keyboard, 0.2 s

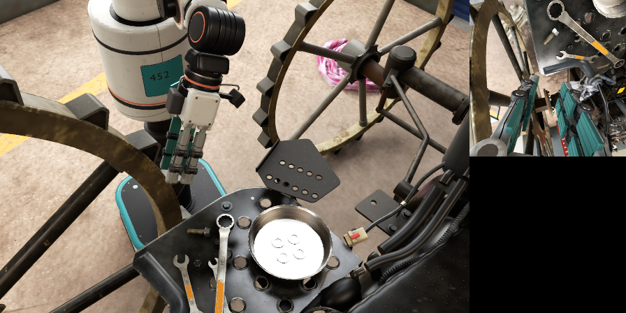R -101 654 525, -29 86 -41, 33 -31 -89, 36. Camera 816, 0 77 64, 100 0 0

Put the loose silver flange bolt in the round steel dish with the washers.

> d6 f25 s9 i4 e5 l5
